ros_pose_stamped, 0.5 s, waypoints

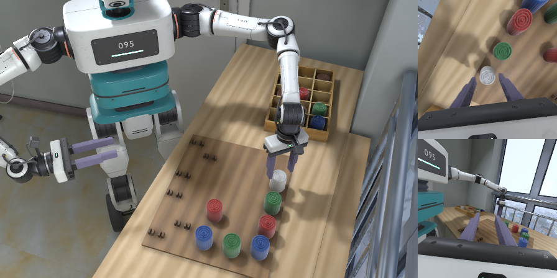R 398 -115 1040, -3 100 0, 100 3 0, 44. L 525 397 882, 0 0 -100, 6 -100 0, 67. Base. Camera 1249 -84 1935, -65 21 -73, 31 95 0
right_pose: {position: {x: 0.3979, y: -0.1146, z: 1.0403}, orientation: {x: -0.492, y: -0.509, z: -0.491, w: 0.508}}
right_gripper: {position: 0.0444}
left_pose: {position: {x: 0.5249, y: 0.3970, z: 0.8823}, orientation: {x: -1.000, y: -0.028, z: -0.001, w: 0.001}}
left_gripper: {position: 0.0665}
base: {forward: 0.0000, left: 0.0000, turn_left: 0.000}

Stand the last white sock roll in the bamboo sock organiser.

right_pose: {position: {x: 0.3981, y: -0.1145, z: 1.0400}, orientation: {x: -0.492, y: -0.509, z: -0.491, w: 0.508}}
left_pose: {position: {x: 0.5218, y: 0.3983, z: 0.8548}, orientation: {x: -1.000, y: -0.029, z: -0.002, w: 0.001}}
